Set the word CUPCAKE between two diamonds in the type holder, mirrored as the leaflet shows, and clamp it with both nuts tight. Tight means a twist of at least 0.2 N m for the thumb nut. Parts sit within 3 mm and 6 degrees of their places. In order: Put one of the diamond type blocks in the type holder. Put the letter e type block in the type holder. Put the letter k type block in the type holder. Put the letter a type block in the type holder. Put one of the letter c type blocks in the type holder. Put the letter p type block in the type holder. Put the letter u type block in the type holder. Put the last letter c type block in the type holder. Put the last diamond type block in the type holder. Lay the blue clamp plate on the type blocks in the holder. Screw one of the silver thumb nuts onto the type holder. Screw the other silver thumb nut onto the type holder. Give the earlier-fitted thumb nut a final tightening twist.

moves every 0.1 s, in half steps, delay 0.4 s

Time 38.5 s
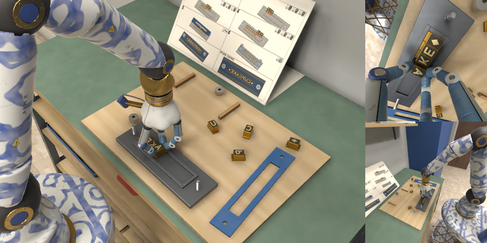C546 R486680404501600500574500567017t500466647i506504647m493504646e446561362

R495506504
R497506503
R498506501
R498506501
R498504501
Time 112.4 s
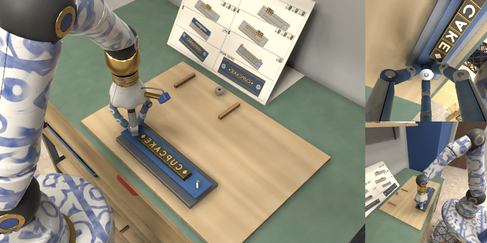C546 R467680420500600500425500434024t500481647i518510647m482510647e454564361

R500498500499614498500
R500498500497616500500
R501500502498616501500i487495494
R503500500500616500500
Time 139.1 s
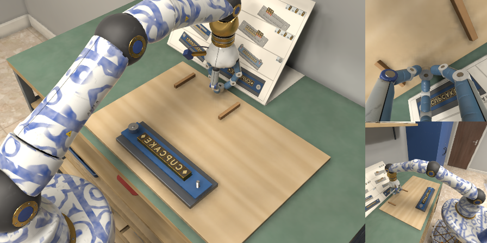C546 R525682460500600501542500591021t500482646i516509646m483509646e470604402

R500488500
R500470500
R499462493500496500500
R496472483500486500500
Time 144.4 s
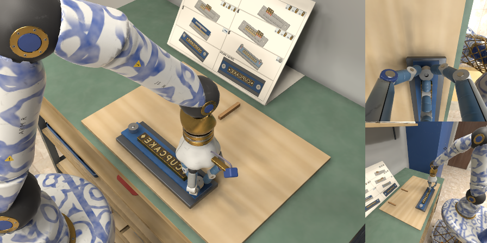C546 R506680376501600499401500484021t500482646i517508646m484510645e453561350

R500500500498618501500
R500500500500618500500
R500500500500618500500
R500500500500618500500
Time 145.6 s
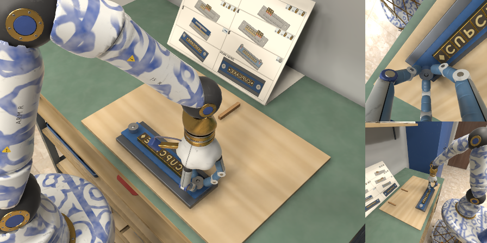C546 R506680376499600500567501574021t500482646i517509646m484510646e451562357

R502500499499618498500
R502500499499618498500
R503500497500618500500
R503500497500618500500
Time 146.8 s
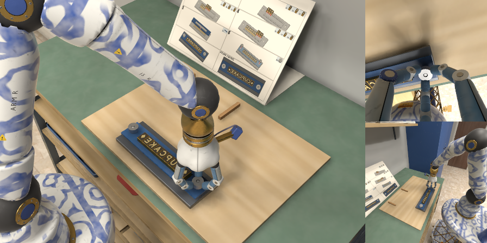C546 R506680376501600501484501401021t500481646i515509646m483508646e446563367

R502500499499504498500
Rt500510495i491494495m513494494
hold
Rt500507497i493495497m510496496
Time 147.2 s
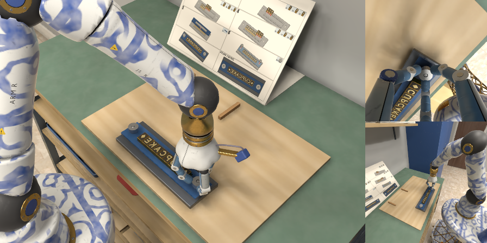C546 R506680376501600500429500430021t500481646i515509646m482509646e444564373

R500500497500496500500t500502499i497498499m503498499
R500500497500492500500t500499500i500501500m499500500
R502500499501474502500t500499500i501501500
R502500499500452503500t500499500i502501500m499501500
R502500499500422503500t500498500i502501500m499501500
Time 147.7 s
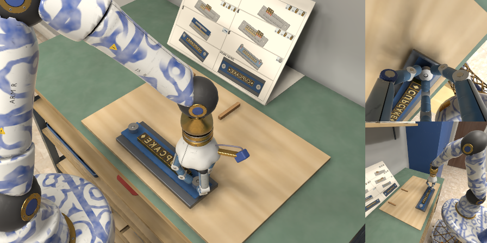C546 R506680376501600500428501431021t500481646i515509646m482509646e444564374

R500498497501394502500
R500496497500380500500
R500496500500378500500
R498496501500378500500
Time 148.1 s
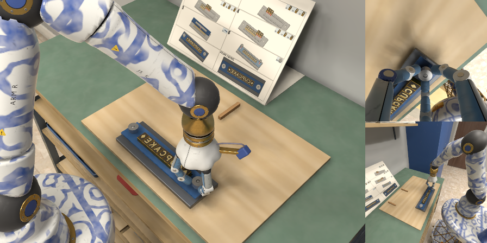C546 R506680376500600500442500419025t500479646i516510646m480509647e445564372

R500498500501380502500
R500500500501380502500
R500500500500378500500
R499500498500378500500t500501500
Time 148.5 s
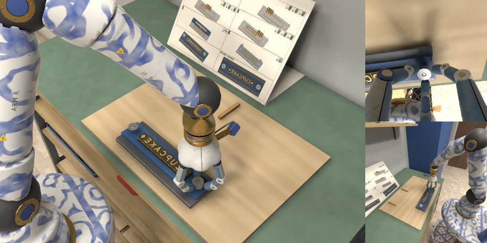C546 R506680376500600500520500402029t500477646i518511646m479510647e447563367

R500500500501380502500t500502499
R500500500501380502500
R500500500500378500500
R500498500502378499500
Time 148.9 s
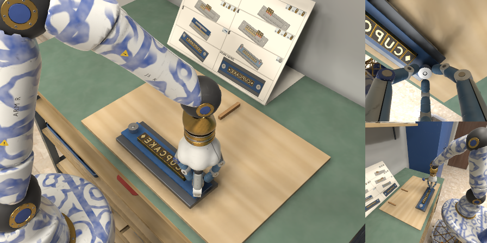C546 R506679376500600500588500453029t500477646i518511646m479510647e448562362

R500500500500378500500t500499500
R500500500500380500500i500498499
R500500500500380500500
R500500500500380500500i499498499
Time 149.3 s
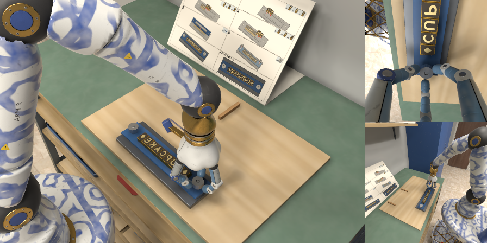C546 R506679376500600499592500538028t500479645i518512646m479510647e450561359

R500500500500378500500
R500498500500378500500
R500498500500378500500i498498499
R500500500500380500500e502500493
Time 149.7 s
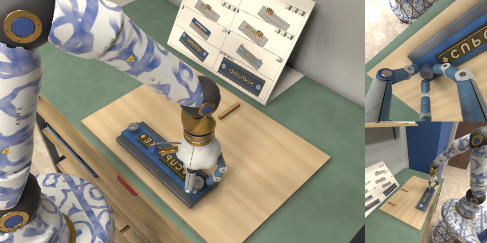C546 R506679376500600500529500596029t500478645i519511646m479510647e451561356

R500502500500378500500
R500504500503378500500
R500502500503388500500
R500502500500428500500
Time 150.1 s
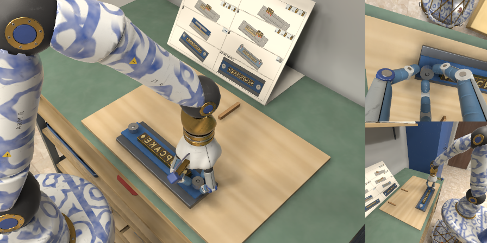C546 R506679376500600500445501583029t500478645i519511646m479510647e452561353

Ri500501500
R500500500500496500500
hold
hold
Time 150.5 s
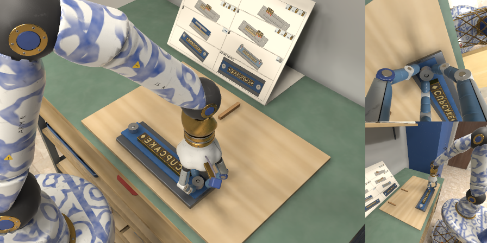C546 R506680376500600501401500512028t500478645i518510645m479510647e453561351

R500500500500502500500t500500501i500500501m503500500
R500500500500504500500t500502501i498499501m505499500
R500500500500508500500t500503501
R500498500500512500500t500504501m500501500
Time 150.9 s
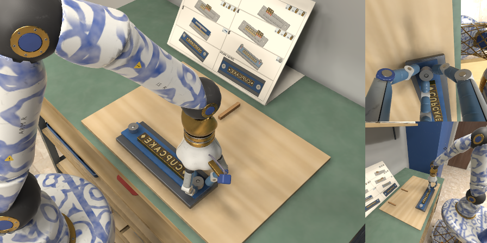C546 R506680376500600500400500500028t500478645i518511645m479510647e453562350

R500500500500528500500t500501499i497498498m505498498
R500500500500550500500t500504497i492495496m509495495
R500500500500582500500t500505496i490494495m511493494
R502500499500606500500t500506497i489495495m511493494
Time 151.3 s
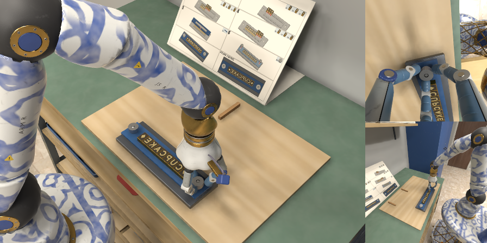C546 R506680376500600500400500504025t500480647i518510647m482510647e453562350

R502498499498618501500t500507497i488495494m511492494
R502498499498622501500i487495494m512491494
R502498499498622501500
R502498499499620498500
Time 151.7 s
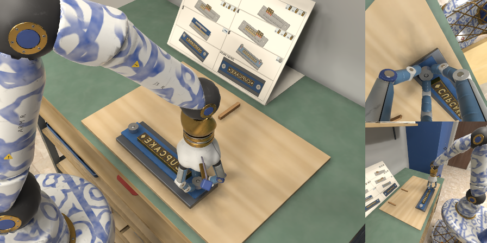C546 R506680376500600500412500547022t500481645i517508646m484511646e453561351

R502498499499620498500m511491494
R502498499500622500500
R503500497500622500500
R503498497498622501500
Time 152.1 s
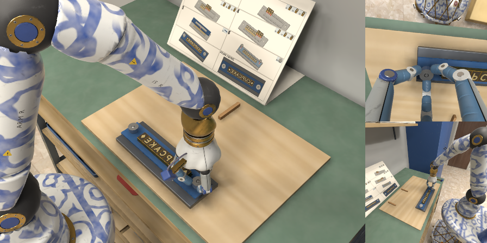C546 R506680376500600500480500598021t500482645i517508646m484510646e452561354

R503498497498622501500
R503500497500620500500i486496493m510491494
R502498496500620500500
R502498496500622500500
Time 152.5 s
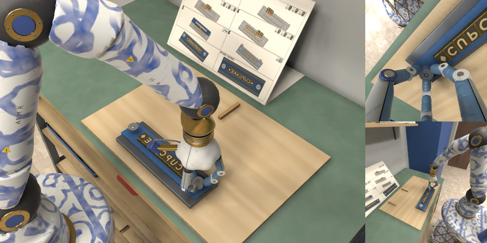C546 R506680376500600500562500578021t500481645i517508646m485510646e450562357

R500498497499622498500
R500498497499622498500e491502523
R500498497500620500500
R502498496500620500500i486498494
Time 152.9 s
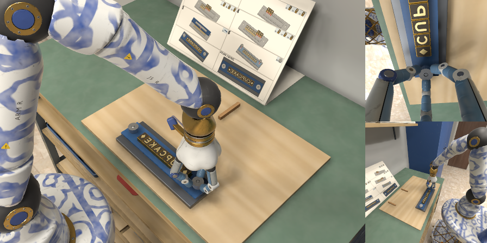C546 R506680376499600500600501502021t500481645i517507645m485509646e450562360

R502498496500620500500
R500498497499622498500
R502498499499622498500t500510496i489497495m511494495
R502498499500622500500
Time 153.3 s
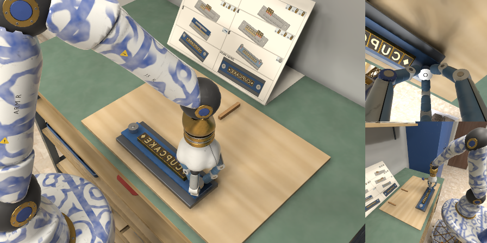C546 R506680376500600500565501424021t500480646i516507645m484508646e448562364

R502500499500620500500i491496495m512494494
R502500499500620500500
R502498499499622498500
R503498497499614498500i491494496m513493493
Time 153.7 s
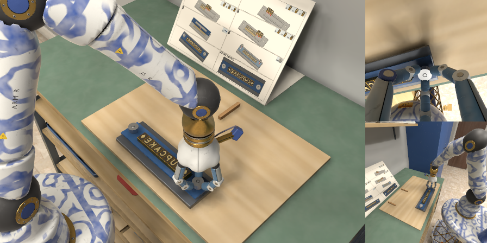C546 R506680376500600500483500401021t500480646i514509645m483508646e446563369

R503498497500572500500
R503500497500526500500
hold
Rt500507497i491493495m514492493
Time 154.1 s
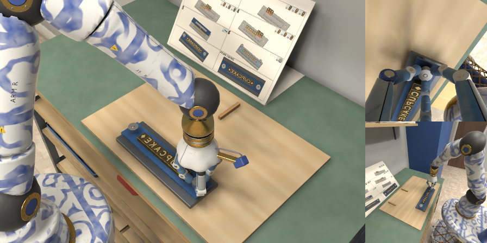C546 R506680376500600500413500450021t500481646i514509645m482509647e444565375

R500500500500500500500
hold
hold
hold
R500500500500500500500
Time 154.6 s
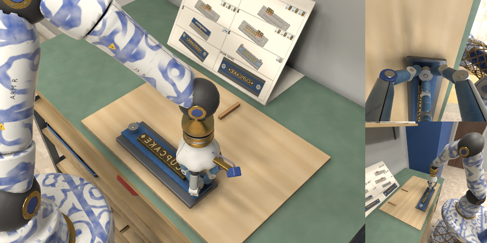C546 R506680376500600501405500470021t500481645i514509645m482509646e443566378

hold
hold
Ri491493495
Rt500507497m512493494
R502500499500498500500t500503499i496497498m506496498
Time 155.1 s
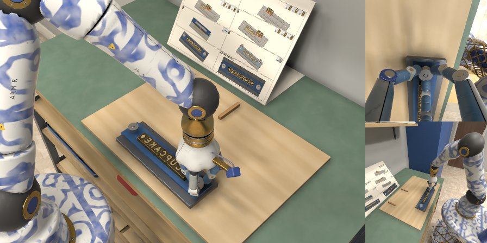C546 R506680376500600501404500471021t500481646i515509645m483509646e443566378

R503498497500494500500t500499500i500501500m500500501
R505498496500480500500i501501500m499501500
R503500497500462500500t500498500i502500500m499501499
R502500499500434500500t500498500i502500500m500501499
R500498500500404500500t500499500
R500496500500386500500m501500499
R500496500500380500500
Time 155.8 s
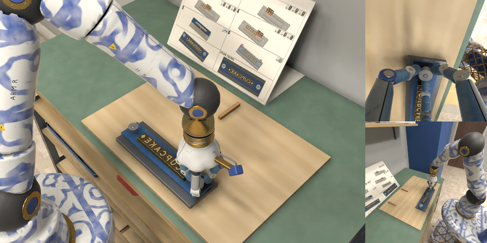C546 R506680376500600501408500461025t500480646i516510646m480510647e443566377

R500496500500380500500
R500498500500378500500
R500500500500378500500
R499500498500380500500
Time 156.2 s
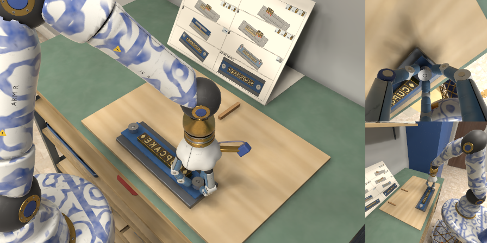C546 R506680376500600500455500411027t500478646i518510646m480511646e445564372

R499500498501380502500
R500500500501378502500t500502499
R500500500500378500500
R500498500500380500500
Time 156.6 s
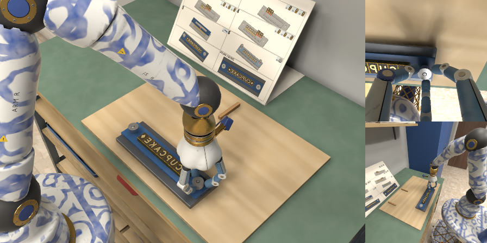C546 R506680376500600500541500409027t500478646i518510646m481511646e447562366

R500498500501380502500
R500500500501378502500
R500500500500378500500
R500500500502378499500
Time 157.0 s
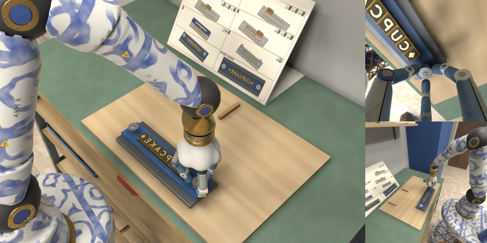C546 R506680376500600499596500473027t500478646i518510646m481511646e449562362

R500500500500378500500i499499499
R500500500500378500500
R500500500500378500500t500499500
R499500498500380500500i498498499
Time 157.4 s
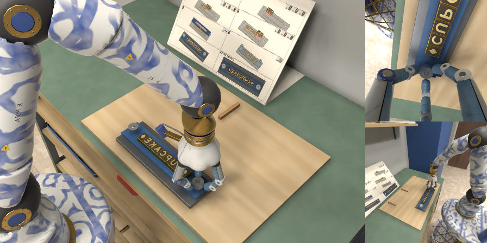C546 R506680376500600499582500558027t500479645i519511646m481511646e450561358

R499498498500378500500
R500498500500378500500
R500500500500378500500i498498499e503500495
R500502500500378500500
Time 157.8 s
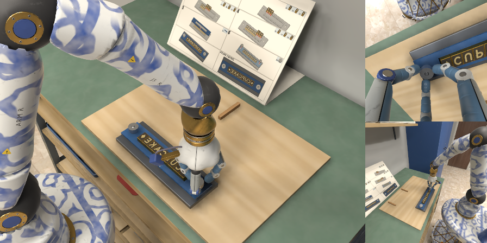C546 R506680376500600500507500600028t500479645i519511646m481511646e451561355

R500502500502380499500
R500502500502380499500
R500502500500410500500
R500502500500456500500
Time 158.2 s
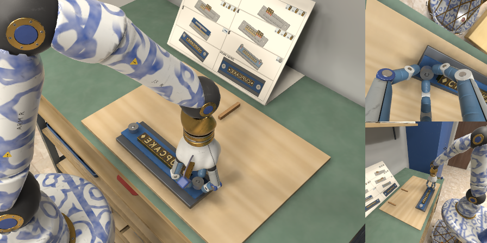C546 R506680376500600500427500569027t500478645i518510645m480511646e452561353

Ri500499500
hold
Rt500498501i502501501m500501500
Rt500502501i503502501m503499500
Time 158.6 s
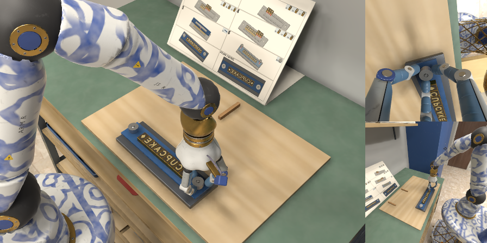C546 R506680376500600500400500503027t500478645i517510645m480511646e453561351

R500500500500504500500i502502501
R500500500500506500500t500504501m503498501
R500500500500508500500t500500499i498499499m502499499
R500500500500522500500t500503498i493496498m506497497
R500500500500540500500t500504497i493496497m507496496
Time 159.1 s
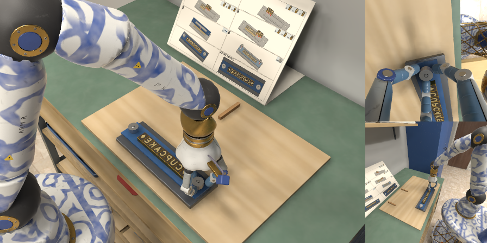C546 R506680376500600500400500502028t500478646i519511646m481511646e453561350

R502498499500568500500t500502499i496498499m504497498
R502498499498598501500t500503499i496499498m505496497
R502498499498614501500t500504499i494498498m506494497
R500500500500618500500i492497497m508493496
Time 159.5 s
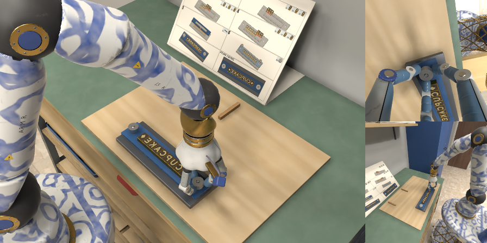C546 R506680376500600500401500514023t500481645i517510645m483511646e453561351

R500500500500620500500t500505498i491496496m509492495
R502500499500622500500t500506497i489496495m510491494
R502500499498622501500t500507497
R502498499500620500500t500506497i488496494
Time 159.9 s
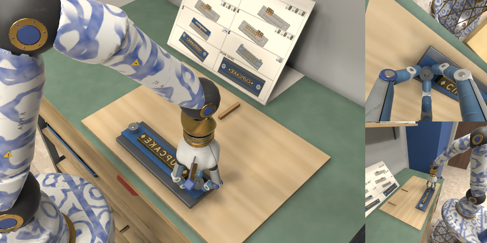C546 R506680376500600500434500575022t500482645i517509645m483511646e453561353

R502498499500620500500
R502500499500620500500
R503500497500620500500
R503498497500620500500i488497495
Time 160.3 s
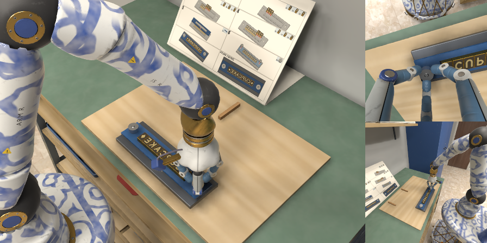C546 R506680376500600500516500599021t500482645i517509645m484510645e451561356

R503498497500620500500
R503498497500620500500t500507497m508492495
R502498496500620500500
R500500497500620500500
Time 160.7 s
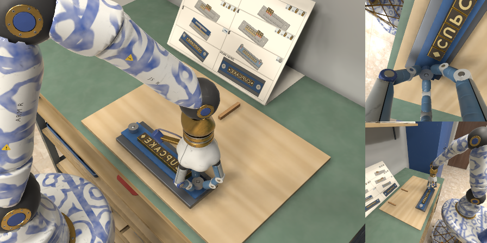C546 R506681376500600500586500552021t500481645i517508645m485510645e450562358

R500500497500620500500
R500498497498620501500
R502498496498620501500e489506527
R502500496499620498500
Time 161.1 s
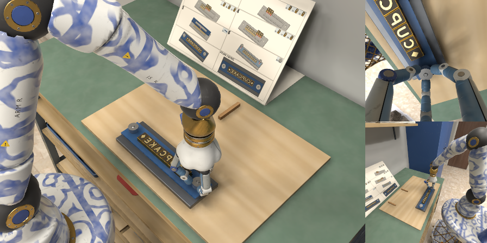C546 R506680376500600500595500468021t500480645i516508645m484509645e449562362

R500500497499620498500
R500498497500620500500t500509496i492497496m510495495
R502498499500620500500
R502500499497620500500
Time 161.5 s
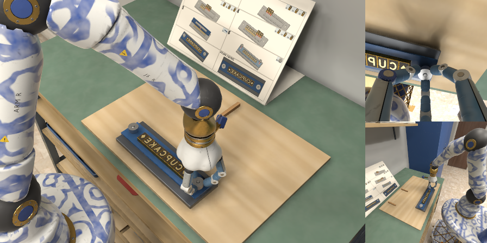C546 R506681376499600500536501407021t500480646i515508645m483508645e448563366

R502500499497620500500
R503498497500620500500
R503498497500590500500
R502498499499542498500i493494496m512493494
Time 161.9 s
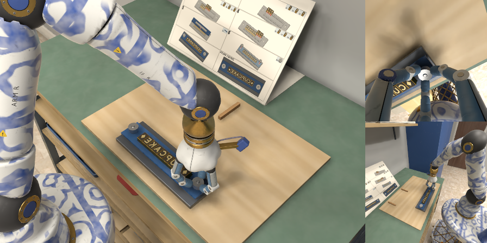C546 R506681376500600501451501413021t500480645i514509645m482508645e445564371

hold
R502498496500500500500
hold
R500500500500500500500
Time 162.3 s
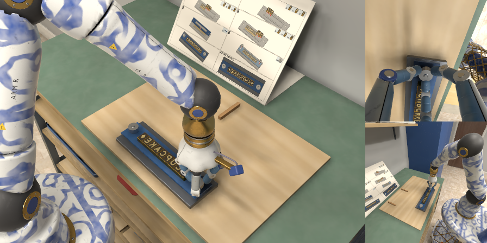C546 R506681376500600500406500466021t500482645i514510645m482510646e443567378

hold
hold
hold
hold
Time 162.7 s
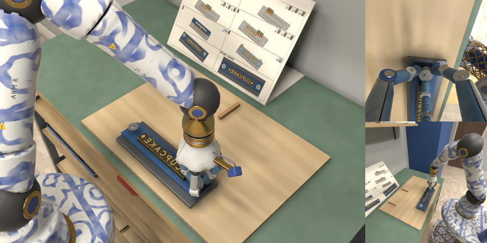C546 R506681376500600500405500468021t500482645i515510645m482510646e443567379

R500500500500500500500
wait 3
R502498499500498500500t500504498i494496497m507495497
R503498497500492500500t500501499i499499499m502499499
R503498497500474500500t500499500i501500500m499500500
R503498497500452500500t500499500i501500500m499501500
R502498499500420500500i501500500
R500498500500394500500
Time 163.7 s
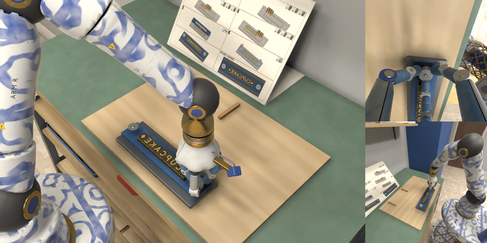C546 R506681376500600500405500468022t500481645i515509645m483510646e443567379

R499496498500380500500m502500499
R499496498500378500500m502499499
R500498500500378500500m502499499
R500500500501380502500
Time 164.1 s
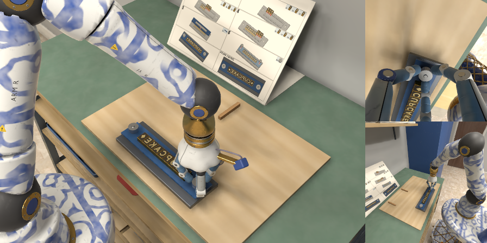C546 R506680376500600500422500438026t500480645i516510645m479511646e444565376

R500498500501378502500t500502499
R499498498500378500500
R499500498500378500500t500503499
R499500498500378500500
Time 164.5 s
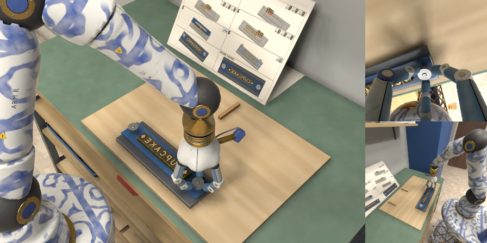C546 R506680376500600500498500400026t500478645i517510645m481511645e446563369

R500500500501378502500
R500500500501378502500
R500500500500380500500t500503499
R500500500500378500500
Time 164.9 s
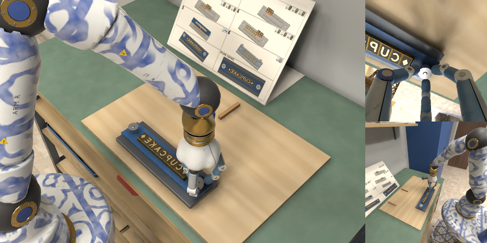C546 R506680376500600500576500435026t500478645i517510645m482510645e448562364

R500500500500378500500i499498499
R502500499500378500500
R502500499500378500500t500502499
R500500500500378500500i498497499
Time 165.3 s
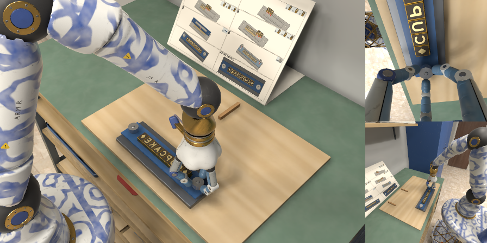C546 R506680376500600500598500518026t500479645i517512645m482510645e449562360

R500500500501380502500
R500500500501378502500i497496499
R500500500502378499500
R500500500502378499500e499498493
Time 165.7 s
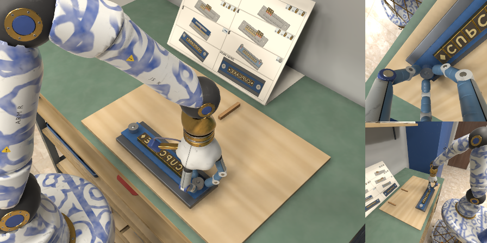C546 R506680376500600499548500588025t500480645i518512645m482510645e451561357

R500500500500378500500
R500502500500378500500t500500499i497497499
R500502500502378499500t500499500i497498498
R500502500502386499500
